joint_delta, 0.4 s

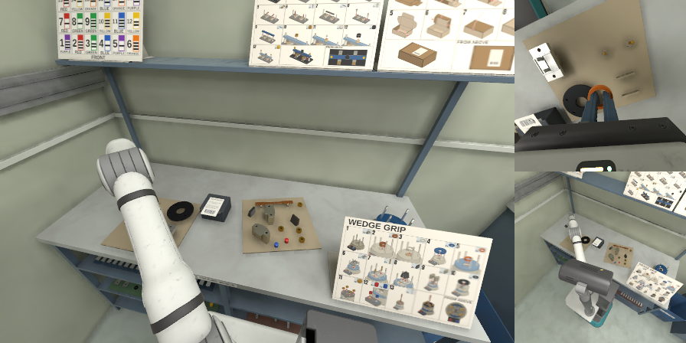R joints 43 53 60 0 67 63, 572 -473 173, -1 0 -100, 97 -26 -1, 9. Torso joints 592. Base. Head -77 36. Camera -56 64 780, 18 -79 -59, -98 -22 0

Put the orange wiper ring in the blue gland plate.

R500501499500501500505 B485500500
